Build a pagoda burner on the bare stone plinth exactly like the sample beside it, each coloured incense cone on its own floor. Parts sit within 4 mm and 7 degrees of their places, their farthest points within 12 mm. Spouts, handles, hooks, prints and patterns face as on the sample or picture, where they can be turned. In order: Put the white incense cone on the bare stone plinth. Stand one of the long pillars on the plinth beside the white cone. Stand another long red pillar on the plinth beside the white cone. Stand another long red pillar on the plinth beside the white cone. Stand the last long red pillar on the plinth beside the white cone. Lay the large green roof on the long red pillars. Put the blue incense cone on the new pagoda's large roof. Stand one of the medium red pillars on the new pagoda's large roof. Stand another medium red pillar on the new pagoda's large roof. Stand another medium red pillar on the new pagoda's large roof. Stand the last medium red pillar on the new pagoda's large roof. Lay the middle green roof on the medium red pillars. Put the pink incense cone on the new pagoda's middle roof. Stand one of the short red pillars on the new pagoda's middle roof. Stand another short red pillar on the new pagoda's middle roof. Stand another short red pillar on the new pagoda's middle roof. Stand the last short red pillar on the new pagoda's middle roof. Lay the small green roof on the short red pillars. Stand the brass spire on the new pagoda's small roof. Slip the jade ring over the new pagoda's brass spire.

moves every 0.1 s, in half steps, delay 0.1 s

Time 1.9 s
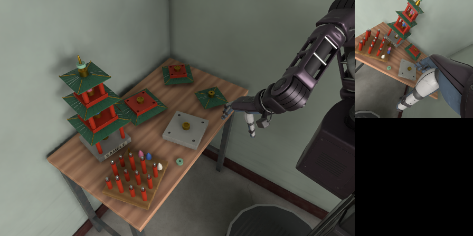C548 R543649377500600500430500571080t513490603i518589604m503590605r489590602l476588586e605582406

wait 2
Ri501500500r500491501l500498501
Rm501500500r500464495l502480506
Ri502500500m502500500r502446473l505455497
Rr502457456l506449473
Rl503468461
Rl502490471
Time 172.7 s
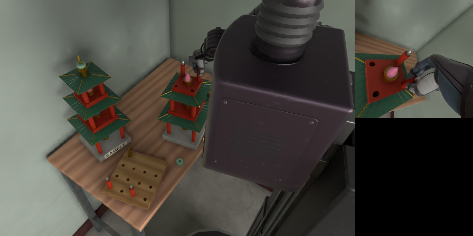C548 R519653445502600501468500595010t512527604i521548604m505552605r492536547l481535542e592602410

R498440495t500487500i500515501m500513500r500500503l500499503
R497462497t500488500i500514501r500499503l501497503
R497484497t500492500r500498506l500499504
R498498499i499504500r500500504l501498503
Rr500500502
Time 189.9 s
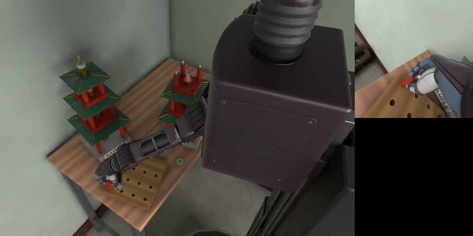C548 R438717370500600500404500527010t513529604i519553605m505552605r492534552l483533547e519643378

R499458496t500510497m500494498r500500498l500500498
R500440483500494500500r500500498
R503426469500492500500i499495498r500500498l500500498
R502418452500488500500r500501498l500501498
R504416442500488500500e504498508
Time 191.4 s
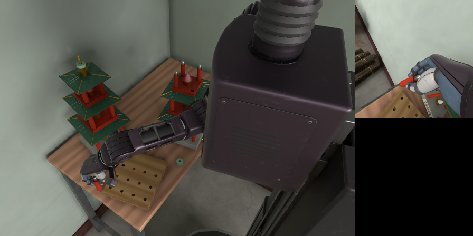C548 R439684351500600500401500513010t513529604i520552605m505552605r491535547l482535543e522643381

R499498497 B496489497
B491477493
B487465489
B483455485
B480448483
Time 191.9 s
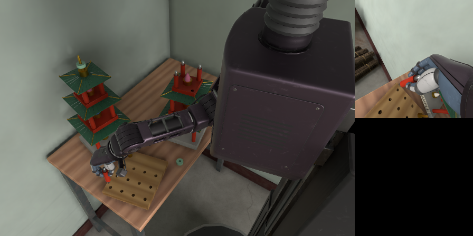C548 R447684362500600500401500515010t513529604i520552605m505552605r491535547l482535543e529643388

B478443482
B478443482
B478445482
B480450483
B483456485
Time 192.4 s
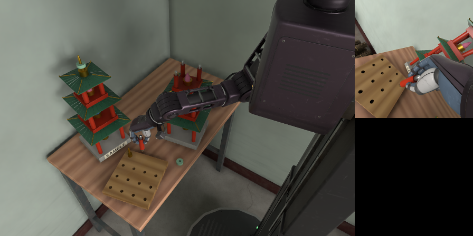C548 R471684392500600500402500522010t513529604i520552605m505552605r491535547l482535543e554643412

B487466489
B491477493
Rt501511496i499496499m499493497r500501499 B496489497
hold
hold
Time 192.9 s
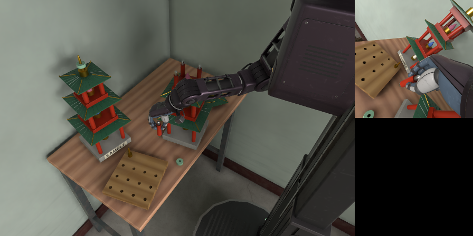C548 R483684405499600500403499525010t513529604i520552605m505551605r491536547l482535543e568643424

R498496499 B500500500
R509488505500496500500
R522474510499490502500
R529464513499484504500
R537450515497476509500
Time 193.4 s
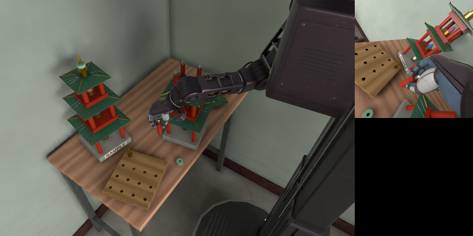C548 R485681406499600500402499521010t514529604i520552605m504551605r491536547l482535543e570642426

R544444518495470513500
R543446517495470513500
R534454517497474509500
R529460515497478509500
R526458516497478508500
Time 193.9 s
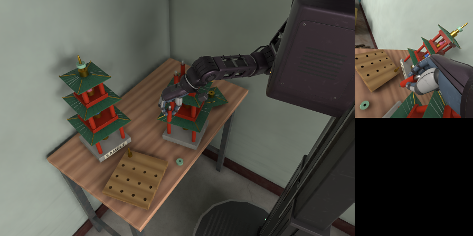C548 R494669410490599496400490499010t514529604i520552605m504551605r491536547l482535543e580638440

R532442529500478506500
R539422544504478501500t499510497
R546414555509484493500
R551416559514490486500
R552432557514494484500e515424571
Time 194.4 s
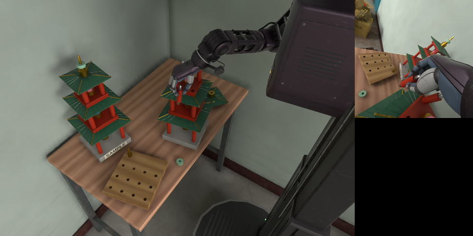C548 R503652420490599497402490482010t513529604i520552605m504551605r491536547l482535543e587627457

R549450552512496485500e522416569
R536484536506496489500e525434549
R520512520502494494500
R508522507501496498500
R502516501
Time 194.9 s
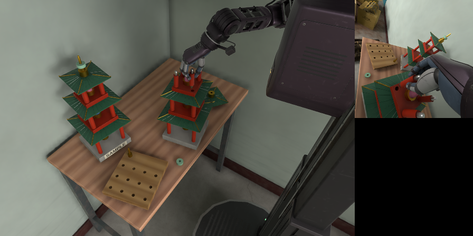C548 R512647430499600503403499477010t513529604i520552605m504551605r491536547l482535543e591612469

hold
hold
hold
R504502501497500501500
R505504504497500503500
R505506504
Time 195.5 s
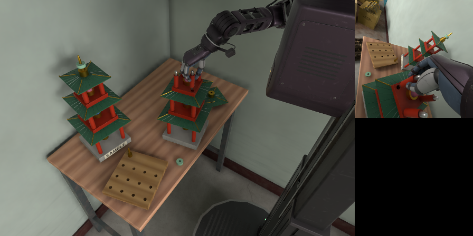C548 R513648430498600503403499477010t513529604i520552605m504551605r491536547l482535543e593612469

R502508501
R501510496
R499512496
hold
R499504497
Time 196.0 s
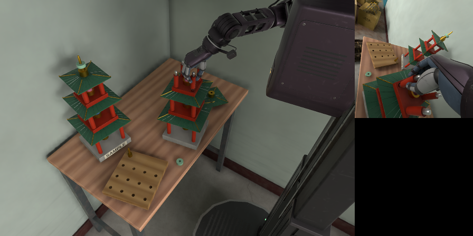C548 R513650431497600502403497477010t513529604i520552605m504551605r491536547l482535543e595611469

hold
hold
R499512497t500516493i499493498m500491495
R499522497t501520492i499491498m500489495
R501528498t501520491i499491497
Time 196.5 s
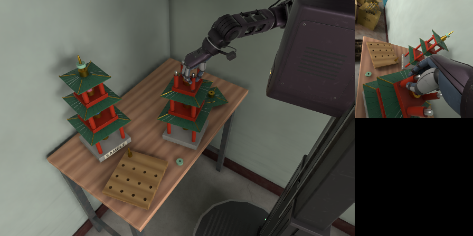C548 R513652431497600502403497477009t513530604i520552605m504551605r491536547l482535543e595612469

R500530500i498490497m500488495
R500524500
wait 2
R500512500
R502512501
hold
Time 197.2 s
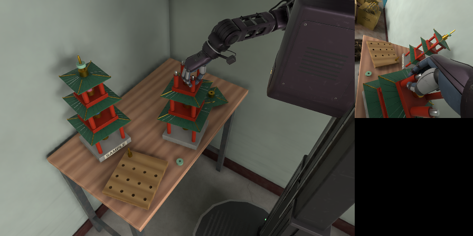C548 R513654431496600502403497477008t512531603i520551605m504551605r491536547l482535543e596613468

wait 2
R500508500t501510497i499495498m500494497
R500502500t500499500i500499500m500499500
R500498500t500498500i500502500m500502500
R500488500t500496500i500504500m500504500
R501470498t500489501i500510500m500511500r500500501l500500501
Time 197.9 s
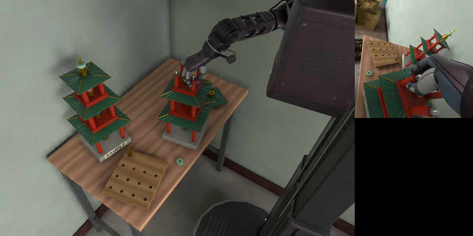C548 R514654431497600502403497477011t512529603i520553606m504552605r491536547l482535543e596613468

R499448497t500481501i499520499m500519500r500498505l501498502
R494428504500506500500i499515500m501515500r500499504l500498504
R488422515498514499500t500489500i500508500m501508500r500498504l500499503
R479438539498520499500r500499504l500500502
R469464563499522497500i500499500r500499504l500501503
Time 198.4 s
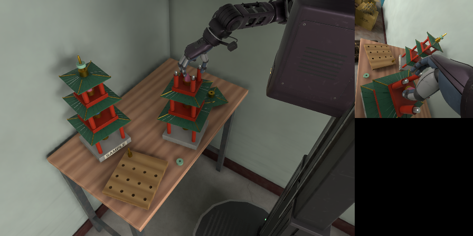C548 R513641432497600501402497481048t512510604i520571605m505571605r491534551l482533546e593608471

R466498583499524497500r500501503
R469526591498526499500r500500501l500500501
R481552593500526500500r500500501l500500501
R495570590500528500500
R516584578500528500500l501500501
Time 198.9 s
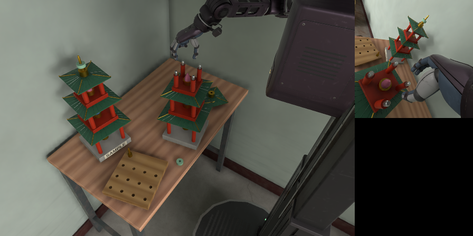C548 R506642452499600500400499502050t512508604i520571605m505571605r492534555l481533549e593605473

R534590565498528499500
R547592553500528500500
R554594549501530498500l500499500
R558590544501530498500
R561588543501528498500
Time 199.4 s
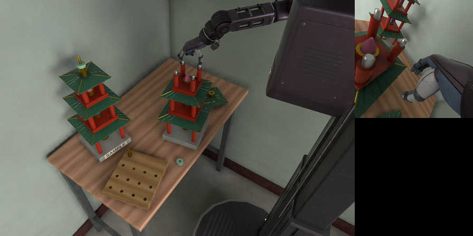C548 R514663468499600499403499525050t512508604i520571605m505571605r492534556l482533550e602607470

R563588544501528498500
R564586546503528499500
R563588548503530499500
R561588550503530499500
R553588547501528498500
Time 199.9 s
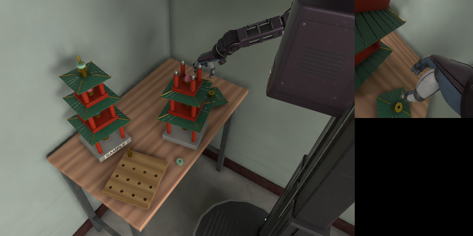C548 R529685480500600499412500548050t512508604i520571605m505571605r492534556l482533550e610612464

R546588542503528499500
R538588535503526499500
R529584525501524498500
R514570514501518498500
R505554504500512500500
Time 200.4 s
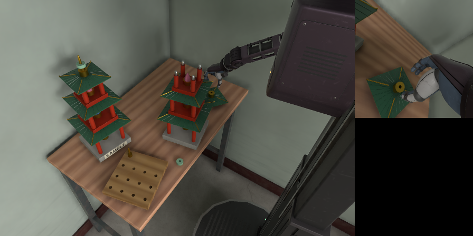C548 R540706490501600500425501566050t512508604i520571605m505571605r492534556l482533550e608623455

R500534500502506501500
R500518500
hold
R498500499
hold
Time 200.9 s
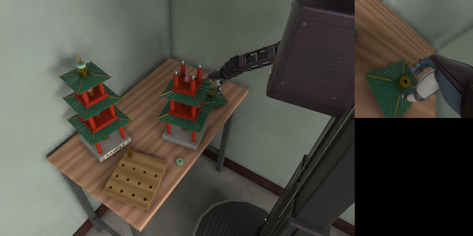C548 R541715491501600500429501570050t512508604i520571605m505571605r492534556l482533550e604629451

hold
R495514496t500512500i500488500m500488500
R491528495
R493536495t500512500i500488500m500488500
R494530498t500510500
R499522497t500503500i500494500m500495500
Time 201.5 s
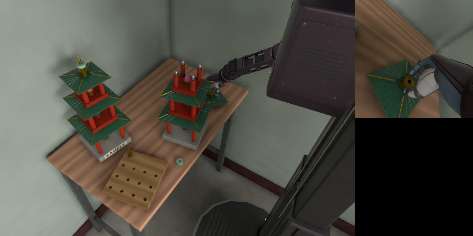C548 R540719491501600500429501570027t512519604i520559606m505559605r492534556l482533550e600631449

R501512498t501502499i500497499m500497499
R501506498t502513496i499493498m500493497r500500498l500501499
R501504498t503523492i498490496m499489495l501500498
Rt503525491i498489496m499488495r500500497l501500498
Rt503526491i498488496m499487495l501500498
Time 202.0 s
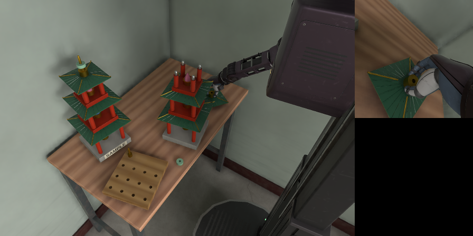C548 R540722491501600500429501570021t513522604i520555605m505557605r492534554l482533549e597632448

Rr500500498l501500498
Rr500500498l500500498
R500496500r500500498l500500498
R500488500
R498472499499498502500t502525491r500500498l500501498
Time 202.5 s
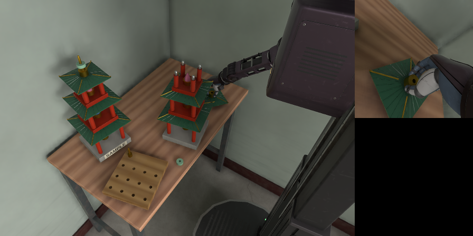C548 R540722491501600500429501570020t513522604i519554605m504557605r492533551l482533545e597632448

R494454498499494502500
R490430498500488500500
R484414496501484498500r500501498l500501499
R474398497499482496500
R466392494498480495500e517426566
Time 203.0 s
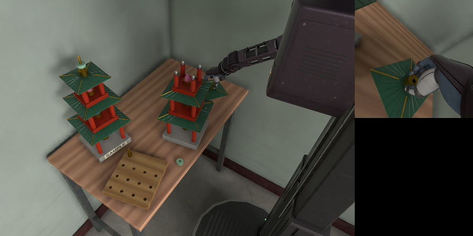C548 R538708491501600500423501564020t513523604i519554605m504556605r492534548l482534543e605625454

R455384494496478494500
R451384493496476494500
R448384492496476494500
R448386492496476492500t501524491r500501499
R446386489496476494500
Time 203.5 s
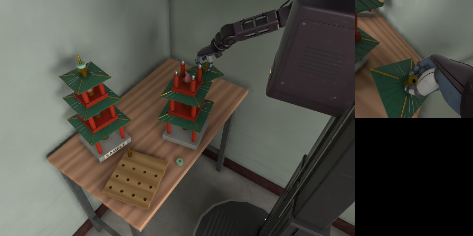C548 R528680489506600498413506549020t513523604i519554605m504556605r492534548l482535543e606608468

R446384489495476496500
R450384486496476499500
R451382482498478499500t500524491r499501500
R456384476499480502500
R460388464499480504500
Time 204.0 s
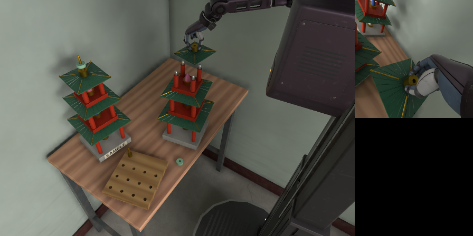C548 R516653486510600498405510531020t512523604i519554605m504557605r491535547l482535543e600597475

R469394444500480506500
R476404425500482506500
R483424405502482507500
R488444392500482506500
R491466382500482506500
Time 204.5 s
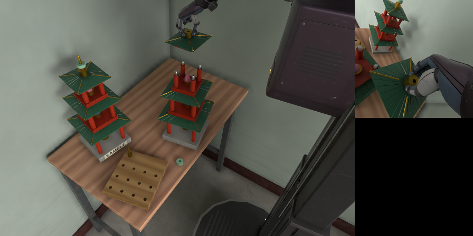C548 R509630470505600499401505515020t511523604i519554605m504557605r491536547l482535543e596593478

R493480378500482506500e474508501
R496500388500482506500e472506501
R497514401501484504500e472506501
R500528430499486502500
R500534460500490500500
